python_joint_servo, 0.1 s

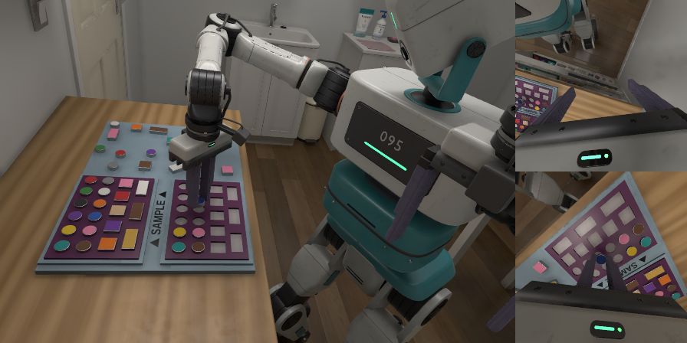R joints 110 51 -104 113 -78 87 -48, 415 -222 61, -1 -1 -100, 95 31 -1, 25. L joints 146 51 -105 113 133 -104 62, 320 220 264, 0 0 -100, 0 100 0, 128. Torso joints 303. Base. Camera 690 287 562, -53 -62 -58, -82 55 15
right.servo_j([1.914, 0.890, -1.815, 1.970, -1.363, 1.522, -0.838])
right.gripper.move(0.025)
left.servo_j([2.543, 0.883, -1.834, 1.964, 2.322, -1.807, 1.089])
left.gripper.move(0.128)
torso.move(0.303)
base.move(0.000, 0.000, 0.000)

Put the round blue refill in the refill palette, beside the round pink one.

right.servo_j([1.881, 0.812, -1.808, 1.929, -1.376, 1.490, -0.802])
right.gripper.move(0.017)
left.servo_j([2.543, 0.884, -1.833, 1.963, 2.323, -1.808, 1.089])
